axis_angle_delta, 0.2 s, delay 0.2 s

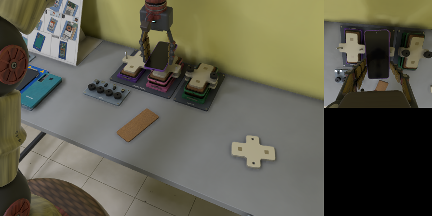R 690 138 117, 0 -1 -100, 25 -97 1, 73. Base. Camera 23 -338 744, 56 39 -73, 56 -83 -2

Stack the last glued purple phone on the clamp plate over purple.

position: -0.5 9.8 -1.3; rotation: 0.04 -0.03 -1.00 6.5; gripper: 6.8
base: 0.0 0.0 0.0
